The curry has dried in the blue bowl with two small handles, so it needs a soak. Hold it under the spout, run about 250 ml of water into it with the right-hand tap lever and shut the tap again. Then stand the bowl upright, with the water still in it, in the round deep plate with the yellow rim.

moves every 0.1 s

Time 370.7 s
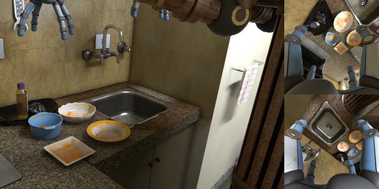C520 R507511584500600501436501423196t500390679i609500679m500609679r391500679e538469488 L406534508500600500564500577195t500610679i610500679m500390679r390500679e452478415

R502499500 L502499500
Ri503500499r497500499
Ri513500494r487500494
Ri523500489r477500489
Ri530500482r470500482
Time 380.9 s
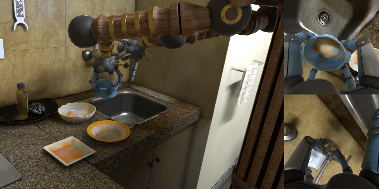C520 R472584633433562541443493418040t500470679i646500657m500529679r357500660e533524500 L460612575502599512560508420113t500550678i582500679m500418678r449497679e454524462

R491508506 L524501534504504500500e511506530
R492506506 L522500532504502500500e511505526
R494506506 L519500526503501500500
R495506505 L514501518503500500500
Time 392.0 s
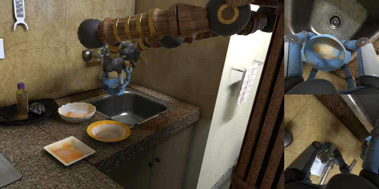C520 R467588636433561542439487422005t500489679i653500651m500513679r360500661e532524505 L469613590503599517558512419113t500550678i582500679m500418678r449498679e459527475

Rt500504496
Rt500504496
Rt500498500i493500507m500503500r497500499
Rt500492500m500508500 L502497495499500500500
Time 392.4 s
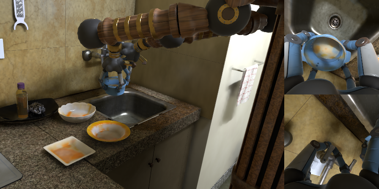C520 R466588635433561542440487421009t500485679i651500652m500513679r359500660e532524505 L469613590503599517558512419113t500550678i582500679m500418678r449498679e459527475

R503498498t500486499i495500505m500514500 L502497489498500501500
Rt500480498m500517500r498500499 L502497478496500501500
R502499500t500482499m500518500r497500498 L502496469495500501500e493494486
Rt500485501m500518501 L501495459494499501500e490493478
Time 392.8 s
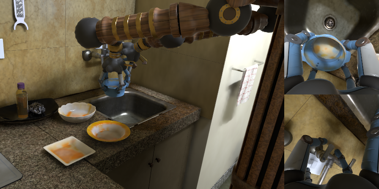C520 R466588635433561542439487422047t500464678i645500658m500530678r355500658e532524504 L470612581502599512558508419113t500550678i582500679m500418678r449498679e457525470

Rt500487501m500519500 L501495451494499501500e489495472
Rt500486501m500519500 L502496447496498500500e488496463
R503498499t500484500m500519500e498496505 L502496446497497500500
R507495497t500483500m500518500e499496501 L502496446498497500500
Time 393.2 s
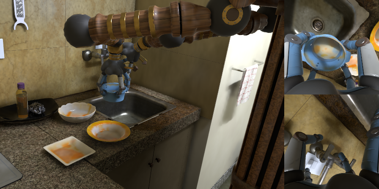C520 R467588635433561542439487422088t500446679i645500658m500553679r354500657e532523504 L471611558501600506560504420113t500550678i582500679m500418678r449498679e452523453

R513490495501499499500t500483500m500518500e500497498 L502496446499497500500
R522483491502498498500t500483500m500518500 L502496446499496499500
R531476486503497498500t500483500m500518500 L502497446499496499500
R538470484503497498500t500483500m500518500 L502497446499497500500
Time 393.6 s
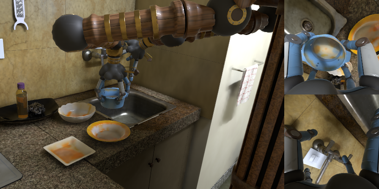C520 R475581631433561542441491420133t500423679i645500658m500576679r354500657e533522499 L472610535501600505565504424113t500550678i582500679m500418678r449498679e451523430

R540468484t500483500m500518500 L502496446500497500500e503496449
R540470486501499499500t500483500m500518500 L501496446500496500500e506495448
R536473489t500483500m500518500 L501497447499496499500e508494447
R526480492t500485500m500517499 L502499447499497499500e512496449
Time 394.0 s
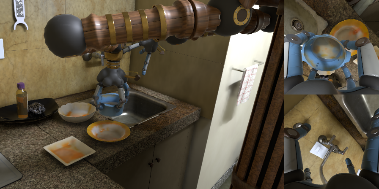C520 R492568625433561542442494418180t500400679i645500658m500599679r354500657e534517492 L473610511500600506569504427113t500550678i582500679m500418678r449498679e455521406

R517489495 L502501450499497500500e514496450
R509495499t500495500 L501506457e514497459
L501510466e512498468
R501499501 L502509478
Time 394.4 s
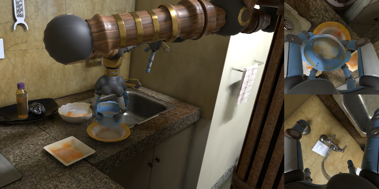C520 R496565624433561542443494418196t500390679i645500658m500610678r354500657e534516492 L474613492500600505570504429113t500550678i582500679m500418678r449498679e462519388

L502506487
R502499500t500501500
hold
L501498500500499500500
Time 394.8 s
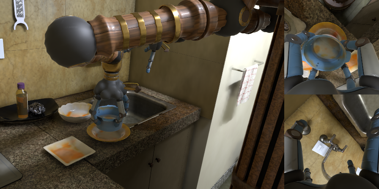C520 R496565624433561542443493418196t500390679i645500658m500610678r354500657e534516492 L475615488500600505570503429113t500550678i582500679m500418678r449498679e464520385

hold
hold
L502503501
L503509502
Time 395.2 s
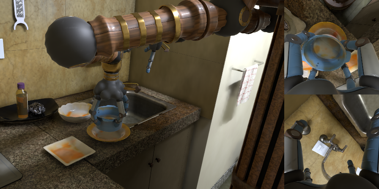C520 R496565624433561542443493418196t500391679i645500658m500610678r354500657e534516491 L475615488500600505571503430113t500550678i582500679m500418678r449498679e464521385

L503517503
L502523503
L503521502
L502515501
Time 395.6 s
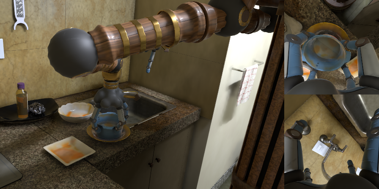C520 R496565624433562542443493418196t500391679i645500658m500610678r354500657e534516492 L475624489501600505571503430113t500550678i582500679m500418678r449498679e465527387

L502509500
L502506500
L501502500
hold
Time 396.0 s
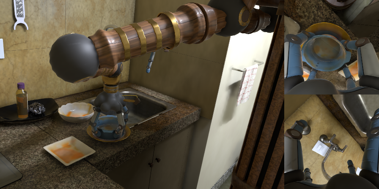C520 R496565624433561542443493418196t500391679i645500658m500610678r354500657e534516491 L475628490500600505571503430113t500550678i582500679m500418678r449498679e465529387

hold
Lt500513501i508500500m500492500r492500501
Lt500517502i506500500m500494500r489500502
Lt500517502i507500500m500493500r489500502
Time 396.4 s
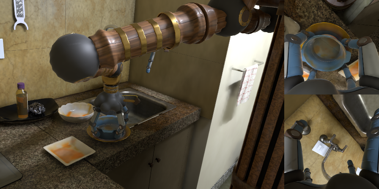C520 R496565624433561542443493418196t500391679i645500658m500610678r354500657e534516491 L475628490500600505571503430126t500559679i586500679m500413679r443498679e465529387

L502500500t500517500i504500500r489500501
L502500499t500517500m500497501r489501501
Lt500517500i503500501m500498501r489501501
L501501499t500517499m500498501r489501501
